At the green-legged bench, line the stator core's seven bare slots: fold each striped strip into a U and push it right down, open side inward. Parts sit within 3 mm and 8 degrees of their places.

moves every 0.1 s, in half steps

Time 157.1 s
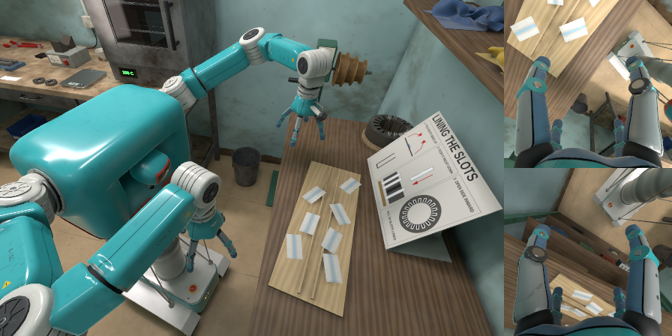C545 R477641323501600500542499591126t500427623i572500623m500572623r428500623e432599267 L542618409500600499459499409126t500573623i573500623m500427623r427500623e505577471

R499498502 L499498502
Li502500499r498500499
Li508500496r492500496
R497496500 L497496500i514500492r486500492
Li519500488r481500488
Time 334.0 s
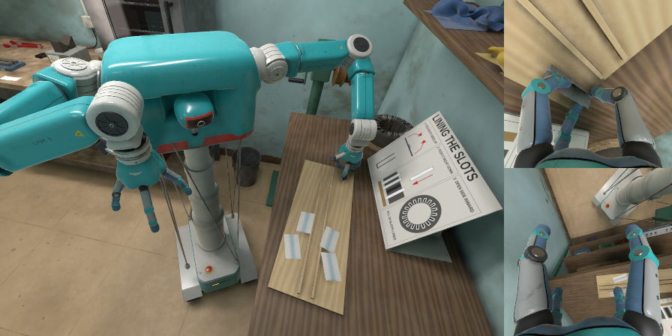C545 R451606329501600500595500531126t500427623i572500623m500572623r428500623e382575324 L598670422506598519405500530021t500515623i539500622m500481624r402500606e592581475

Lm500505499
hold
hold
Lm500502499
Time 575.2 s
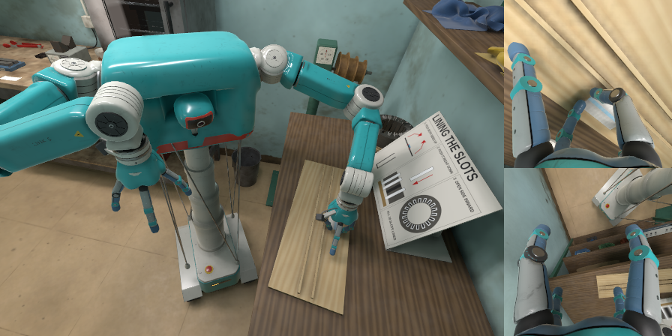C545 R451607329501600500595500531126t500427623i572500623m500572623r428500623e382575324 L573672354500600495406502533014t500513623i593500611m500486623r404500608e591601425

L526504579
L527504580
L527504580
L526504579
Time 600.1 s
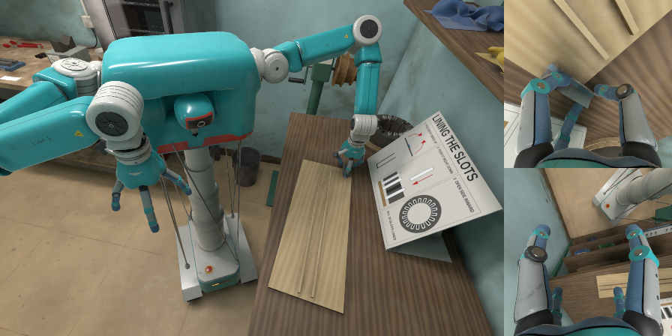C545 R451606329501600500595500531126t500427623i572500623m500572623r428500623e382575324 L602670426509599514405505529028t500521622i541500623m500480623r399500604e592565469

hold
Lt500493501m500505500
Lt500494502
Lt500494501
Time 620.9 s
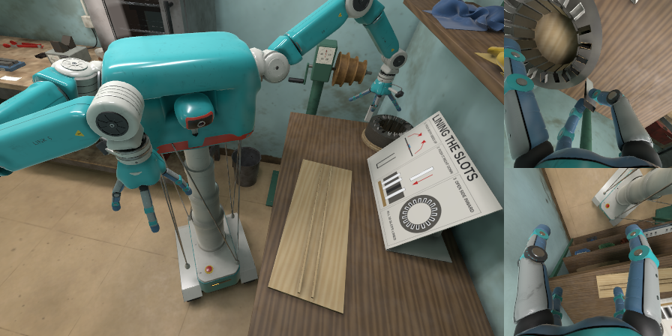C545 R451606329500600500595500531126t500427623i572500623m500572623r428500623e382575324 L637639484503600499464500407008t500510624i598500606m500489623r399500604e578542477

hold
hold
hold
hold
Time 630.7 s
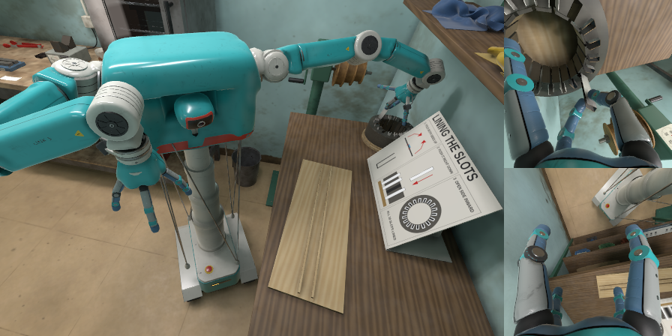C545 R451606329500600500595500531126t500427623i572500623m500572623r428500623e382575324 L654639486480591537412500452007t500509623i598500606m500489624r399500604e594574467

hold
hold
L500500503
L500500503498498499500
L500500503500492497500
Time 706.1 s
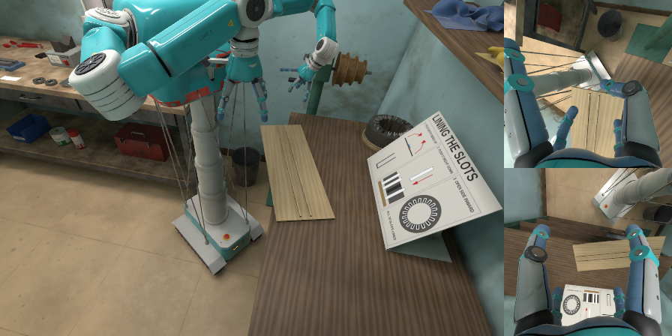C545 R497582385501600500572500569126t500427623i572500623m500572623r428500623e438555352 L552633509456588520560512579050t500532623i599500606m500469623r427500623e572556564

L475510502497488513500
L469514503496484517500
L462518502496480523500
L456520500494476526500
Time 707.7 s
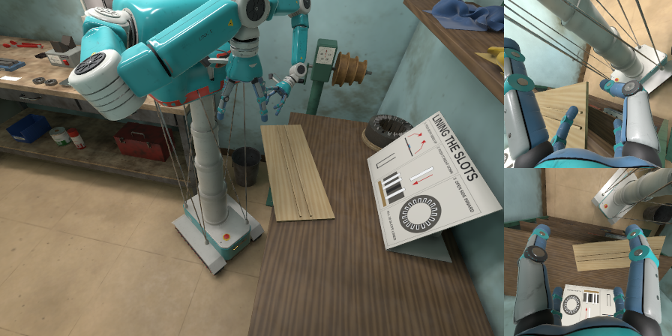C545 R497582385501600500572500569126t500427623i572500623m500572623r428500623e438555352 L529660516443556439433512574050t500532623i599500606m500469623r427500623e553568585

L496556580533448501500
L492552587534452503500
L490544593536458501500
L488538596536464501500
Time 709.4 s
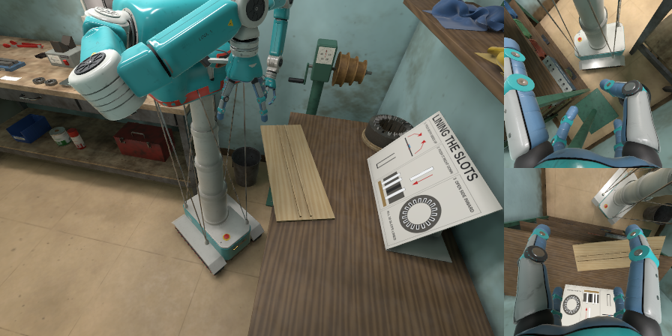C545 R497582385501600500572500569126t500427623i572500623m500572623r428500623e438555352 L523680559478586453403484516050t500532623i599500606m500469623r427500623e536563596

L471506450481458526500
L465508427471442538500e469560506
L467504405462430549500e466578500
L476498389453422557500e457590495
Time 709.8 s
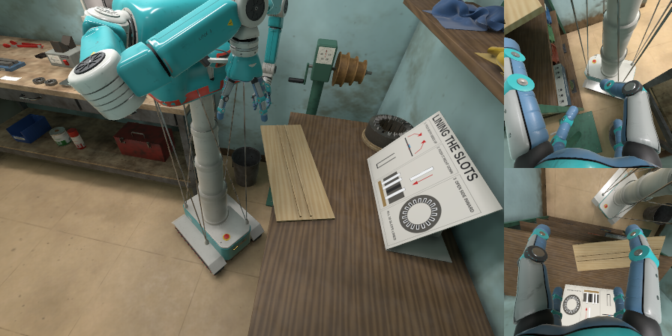C545 R497582385501600500572500569126t500427623i572500623m500572623r428500623e438555352 L516681543481568429411458483050t500532623i599500606m500469623r427500623e530574598

L488494380446416562500e452600486
L503488380440416562500e454604474
L514486389440422559500e457604464
L521488406443428556500e460596457
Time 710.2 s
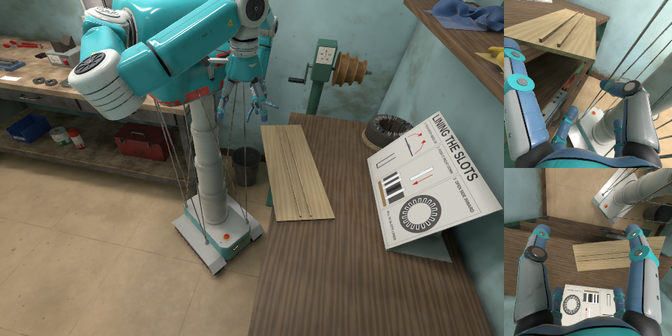C545 R497582385501600500572500569126t500427623i572500623m500572623r428500623e438555352 L517678517512527405458414470050t500532623i599500606m500469623r427500623e520596593

L523492423446436549500e464586452
L520494441454448540500e472572453
L515496457464460530500e479556459
L509498474475472521500e484538469
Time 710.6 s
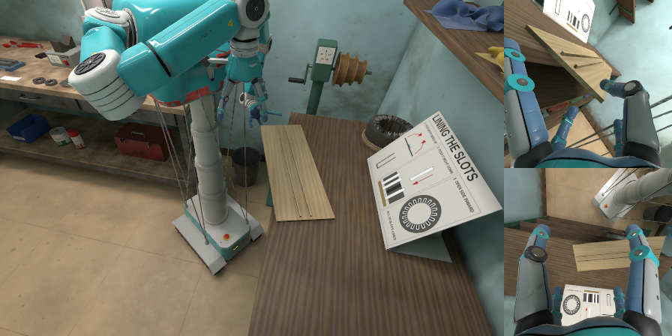C545 R497582385501600500572500569126t500427623i572500623m500572623r428500623e438555352 L522677504545503411495400494050t500532623i599500606m500469623r427500623e514612583

L504500485487486510500e491520482
L501498496496496505500
L500498500
hold
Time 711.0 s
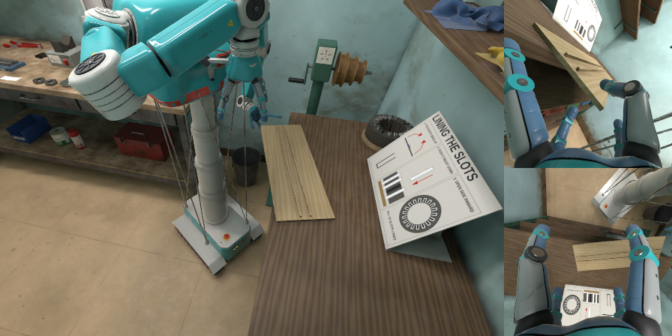C545 R497582385501600500572500569126t500427623i572500623m500572623r428500623e438555352 L522677502551500414501400500050t500532623i599500606m500469623r427500623e513614581

hold
L503498484505500491500
L508500465510500482500
L517500454506500487500
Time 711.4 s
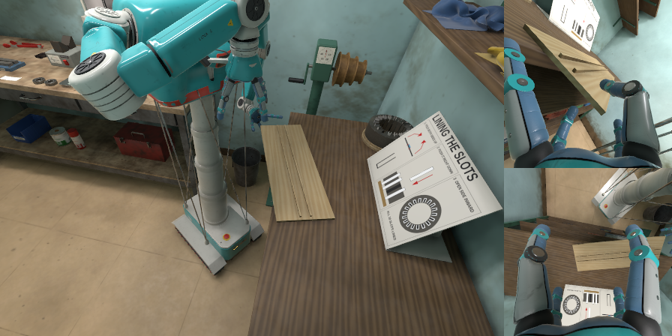C545 R497582385501600500572500569126t500427623i572500623m500572623r428500623e438555352 L524677498551500414493400496050t500532623i599500606m500469623r427500623e512615580

L524500452
L525498458501500498500
L521496465
L513496475
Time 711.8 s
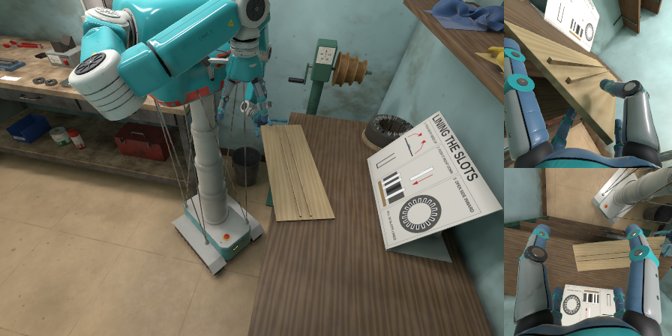C545 R497582385501600500572500569126t500427623i572500623m500572623r428500623e438555352 L529677489551500414492400495050t500532623i599500606m500469623r427500623e514618576

L510498482
L505498491
hold
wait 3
Lt500489502m500507502
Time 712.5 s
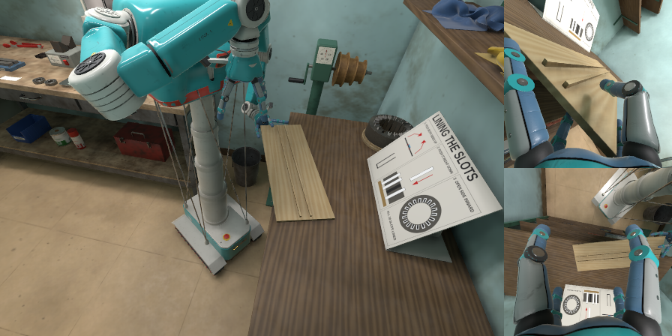C545 R497582385501600500572500569126t500427623i572500623m500572623r428500623e438555352 L530677487551500414492400495050t500532623i599500606m500469623r427500623e515619575

Lt500486501m500511499
Lt500479493m500515495
Lt500476489m500515495
Lt500478488m500514493
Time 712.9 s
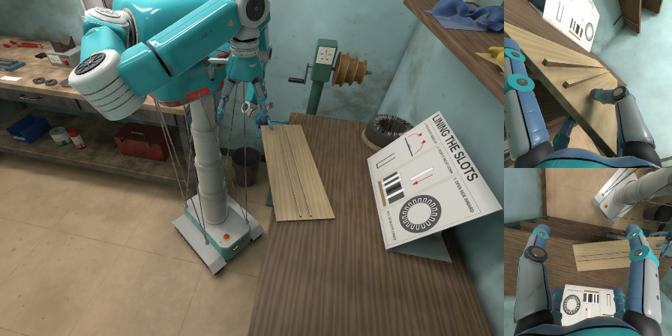C545 R497582385501600500572500569126t500427623i572500623m500572623r428500623e438555352 L530677487551500414492400495013t500510619i599500606m500483620r427500623e515619575

Lt500482490m500514492
Lt500483490m500513492
Lt500483490
Lt500483488
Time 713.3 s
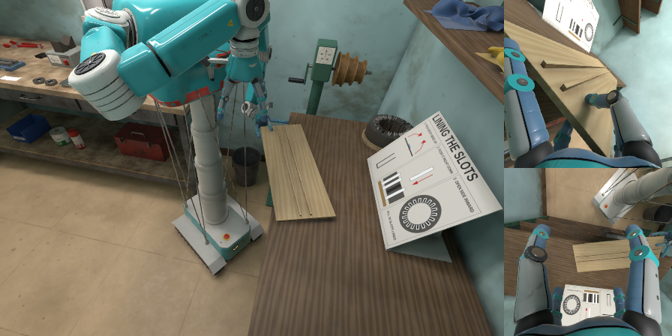C545 R497582385501600500572500569126t500427623i572500623m500572623r428500623e438555352 L530677487551500414492400496004t500503618i599500606m500485619r427500623e515619575

Lm500515491
hold
hold
L500496503m500517490
L502492501502500501500
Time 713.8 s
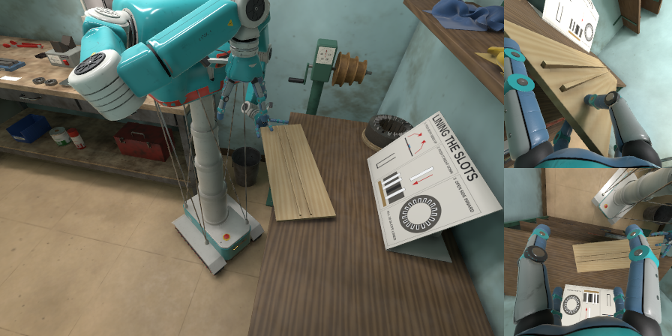C545 R497582385501600500572500569126t500427623i572500623m500572623r428500623e438555352 L530677487551500414492400496004t500501618i599500606m500484620r427500623e515619575

L502486501504500501500
L500480503504500501500
L502476501506500499500
L500472500
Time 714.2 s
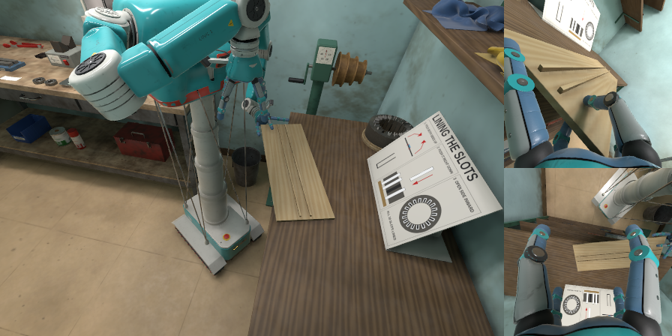C545 R498582385500600500572500569126t500427623i572500623m500572623r428500623e438555352 L530674487551503414493401492004t500500617i599500606m500482620r427500623e515616578

L497474500503500500500
L498476499503500500500
hold
L499492502
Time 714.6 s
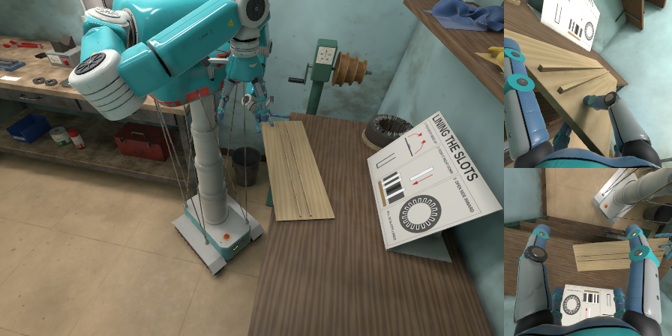C545 R497582385501600500572500569126t500427623i572500623m500572623r428500623e438555352 L530670487551505414493401490004t500500617i599500606m500482620r427500623e515614581

hold
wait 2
Lt500486488r487500493
Lt500485488r485500492
Lr485500491
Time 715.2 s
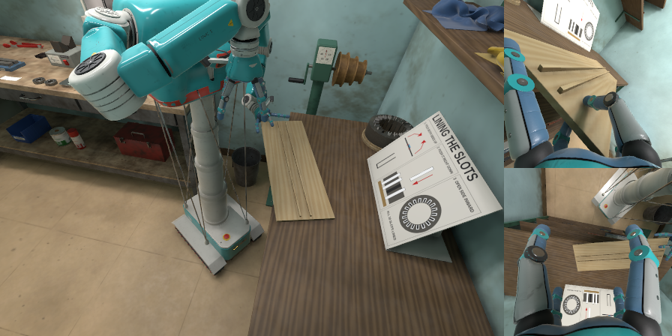C545 R497582385501600500572500569126t500427623i572500623m500572623r428500623e438555352 L530670487551505414493401490004t500499617i599500606m500482620r418500619e515614581

Lt500485488r488500491
Lm500520489r490500492
Lr492500494
hold
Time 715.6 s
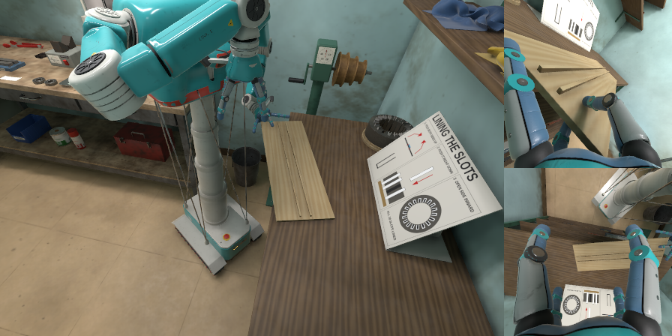C545 R497582385501600500572500569126t500427623i572500623m500572623r428500623e438555352 L530670487551505414493401490004t500498617i599500606m500481620r405500609e515614581

hold
hold
L516484503502502501500
L530470504503506503500
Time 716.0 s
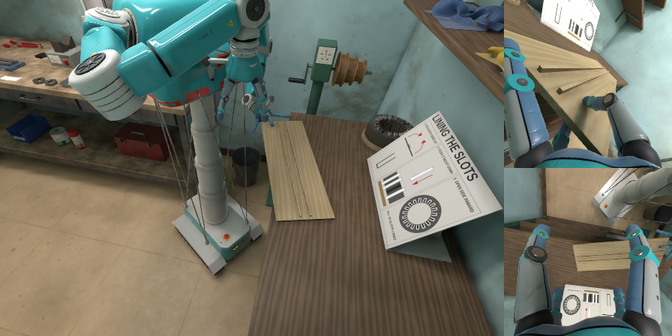C545 R497582385501600500572500569126t500427623i572500623m500572623r428500623e438555352 L530669487551505414493401490004t500498617i599500606m500481620r403500608e516613582

L537464505505508504500
L541464503505508504500
L540462502504508501500
L541462500504508501500
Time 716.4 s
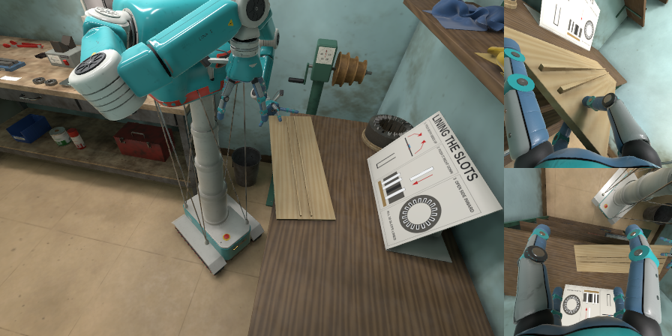C545 R497582385501600500572500569126t500427623i572500623m500572623r428500623e438555352 L539662488545510411495401486004t500498617i599500606m500481620r403500608e525605586

L540462499504508501500
L541462498504508501500
L541462498504506501500
L539462496504506501500
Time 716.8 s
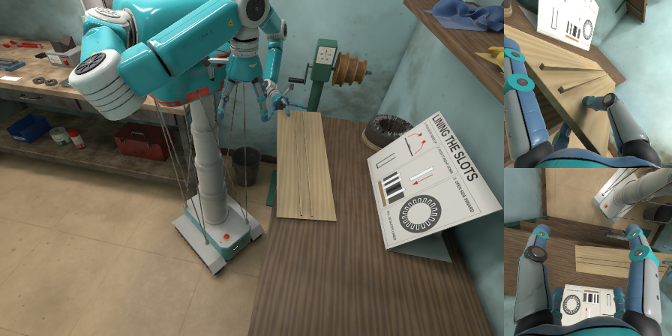C545 R497582385501600500572500569126t500427623i572500623m500572623r428500623e438555352 L548654487540515409496402482004t500498617i599500606m500481620r403500608e533596588

L538462495506508499500
L539462494506508499500
L540464492507508501500
L539464491507508501500
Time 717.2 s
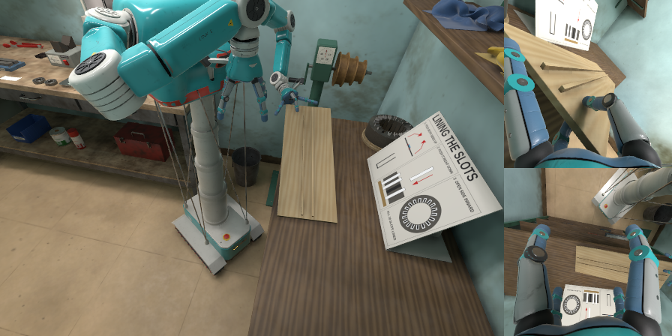C545 R497582385501600500572500569126t500427623i572500623m500572623r428500623e438555352 L557647486534519408495403477004t500498617i599500606m500481620r403500608e541587588

L536462488506508499500
L536462488506508499500
L536460488506508499500
L537462487507508498500
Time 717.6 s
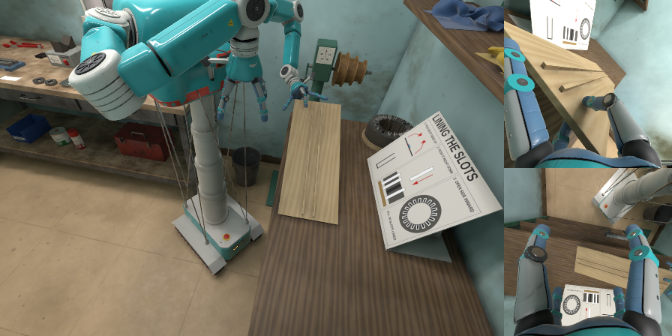C545 R497582385501600500572500569126t500427623i572500623m500572623r428500623e438555352 L564640484529523407494404474004t500498617i599500606m500481620r403500608e549577586

L534462484507508498500
L531466484507506498500
L524472486506504499500
L515480492503504500500
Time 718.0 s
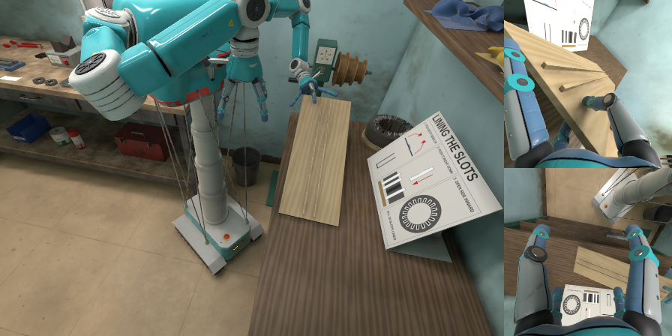C545 R498582385501600500572500569126t500427623i572500623m500572623r428500623e438555352 L571633480525528407491405469004t500498617i599500606m500481620r403500608e555569583

L507488498
hold
hold
hold
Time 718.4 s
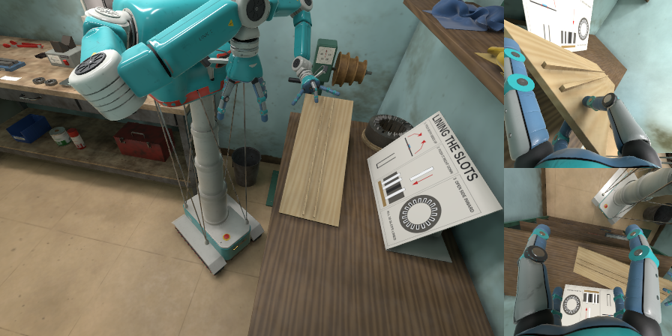C545 R497582385501600500572500569126t500427623i572500623m500572623r428500623e438555352 L573632480523529407491406468004t500498617i599500606m500481620r403500608e555567583

L498496499501500498500
L504494493501502498500
L511488481504506498500
L522484467508510496500e510506491
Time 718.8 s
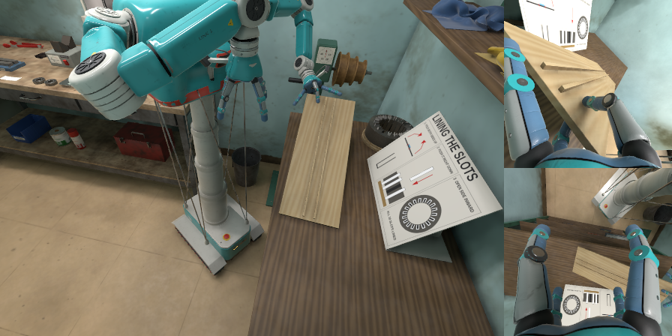C545 R497582385501600500572500569126t500427623i572500623m500572623r428500623e438555352 L574631477521532408489407465004t500498617i599500606m500481620r403500608e556567582

L533476457509514495500e510514488
L540470452512514495500e513518485
L542460452515514494500e513516482
L546452455516512493500e514518483
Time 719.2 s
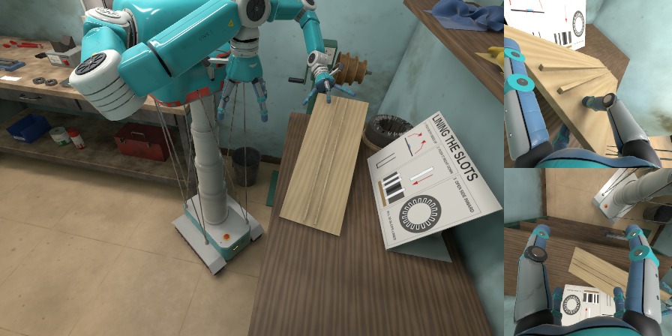C545 R497582385501600500572500569126t500427623i572500623m500572623r428500623e438555352 L583624467513540409481411458004t500498617i599500606m500480620r403500608e559570579

L548446462516510493500e514516483
L543446470515508494500e514514483
L537448481512506495500e513510485
L529454490509502495500e510508485
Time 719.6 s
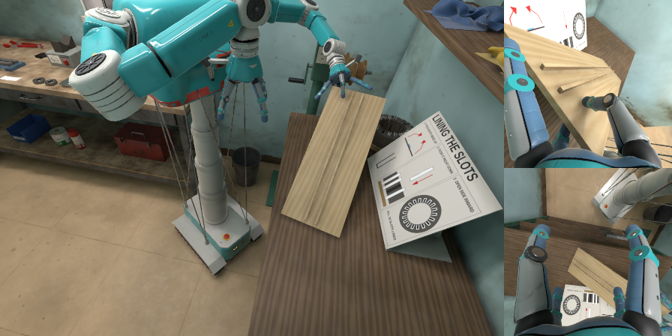C545 R498582384500600500572500569126t500427623i572500623m500572623r428500623e438555352 L592614461510549414476417450004t500498617i599500606m500480621r403500608e562573575

L518464497508502496500e506502492
L508478499e504502495
L502490501501500498500
hold
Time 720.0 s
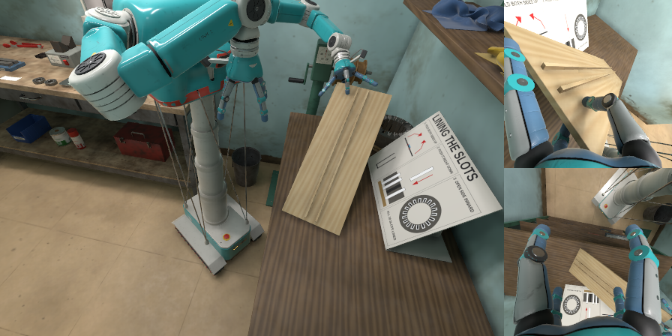C545 R498582385501600500572500569126t500427623i572500623m500572623r428500623e438555352 L594611461510552415474419447004t500498617i599500606m500480621r403500608e563574574

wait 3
L497494503
hold
hold
L502482491503502497500
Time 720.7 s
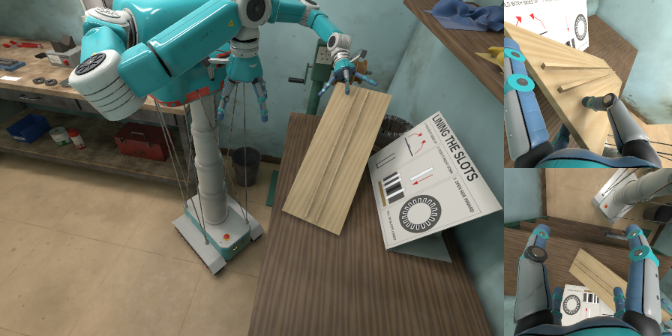C545 R498582385500600500572500569126t500427623i572500623m500572623r428500623e438555352 L594610461510552415474419447004t500497617i599500606m500480621r403500608e563573574

L505468481507506495500
L509458471509508492500
L507454464509508492500
L502454460509508492500
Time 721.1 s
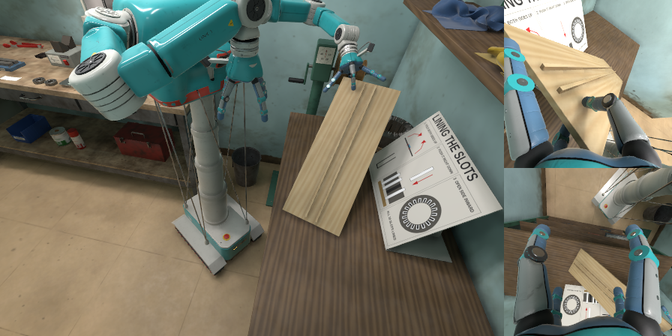C545 R498582385501600500572500569126t500427623i572500623m500572623r428500623e438555352 L595603455509556418468423444004t500497617i599500606m500480621r403500608e568571568

L498454462509508492500
L495454462508508494500
L494454461506508492500
L492456460506510492500
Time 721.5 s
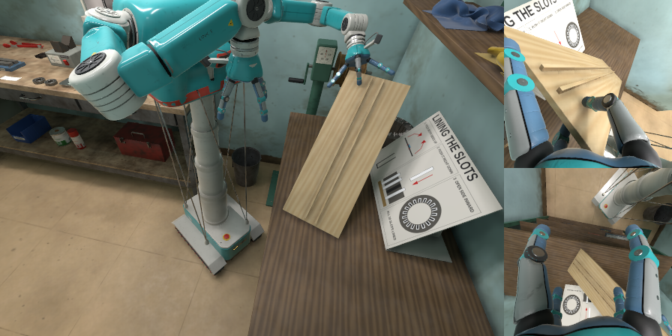C545 R498582385501600500572500569126t500427623i572500623m500572623r428500623e438555352 L595594446507561421461429441004t500497617i599500606m500480621r403500608e574570559

L489456460505510494500
L486456460505508494500
L486456460505508494500
L485458459506508492500
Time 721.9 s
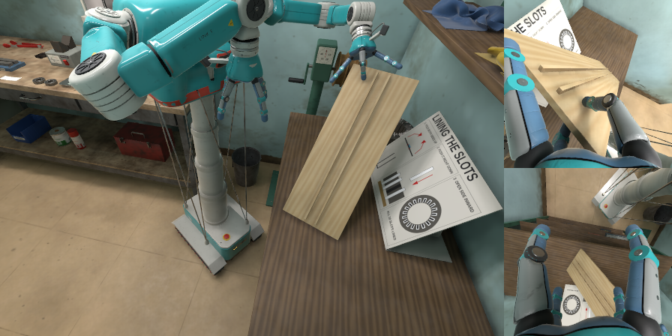C545 R497582385501600500572500569126t500427623i572500623m500572623r428500623e438555352 L592585437504565424453434441004t500498617i599500606m500480621r403500608e579569548

L483460458506508492500
L480460458505508494500
L478462458505508494500
L478462458505508494500
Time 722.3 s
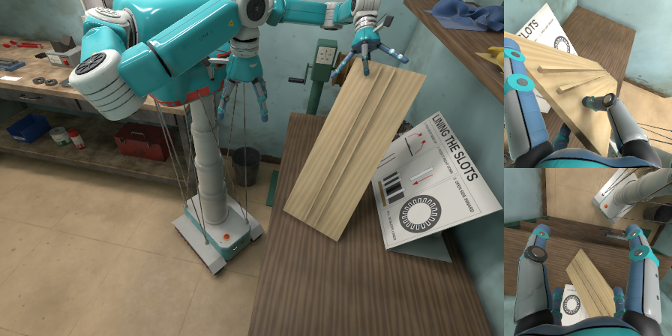C545 R498582385501600500572500569126t500427623i572500623m500572623r428500623e438555352 L588577428503568427447440441004t500498617i599500606m500480620r403500608e583567535

L479464456505508494500
L477466455505508494500
L475468455505508494500
L475468455505508494500
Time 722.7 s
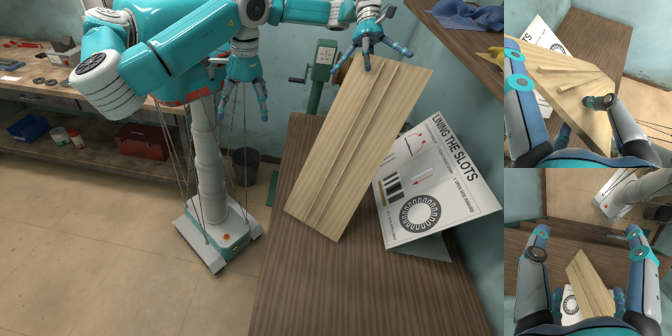C545 R498582385501600500572500569126t500427623i572500623m500572623r428500623e438555352 L584571419502571430441444441004t500498617i599500606m500480620r403500608e585563522

L475470455507508495500
L473472454508506494500
L472476453506506492500
L472478456506506492500
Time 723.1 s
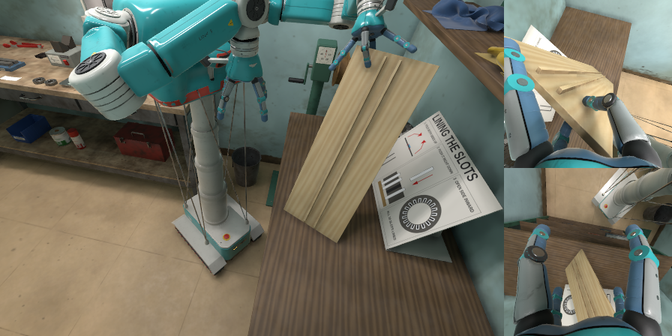C545 R497582385501600500572500569126t500427623i572500623m500572623r428500623e438555352 L577564409503575434435451441004t500498618i599500606m500481620r403500608e585558509

L474482460507506495500
L482488469505504497500
L488494480504502498500
L495500488
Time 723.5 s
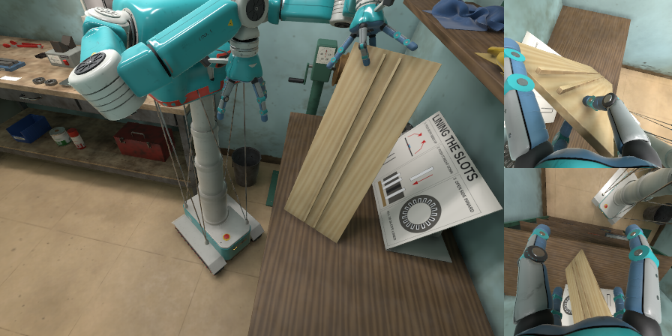C545 R497582385501600500572500569126t500427623i572500623m500572623r428500623e438555352 L574561404504578437433455441004t500499618i599500606m500481620r403500608e583554500

L498504496500500500500
L500504497
hold
L498504496
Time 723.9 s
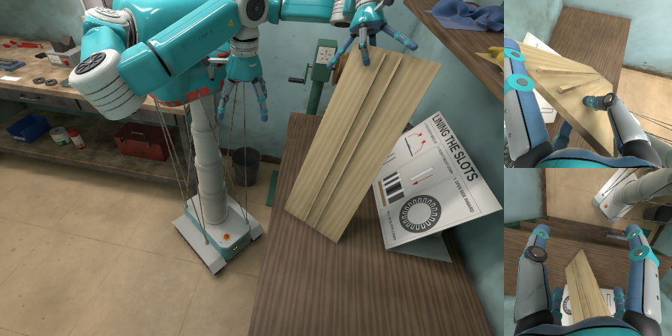C545 R497582385501600500572500569126t500427623i572500623m500572623r428500623e438555352 L574561403504578437433456441004t500499618i599500606m500481620r403500608e583554499

L492500488501500498500
L485496474505500497500
L478494466505498497500e486480460
L478496464507498495500e485480462
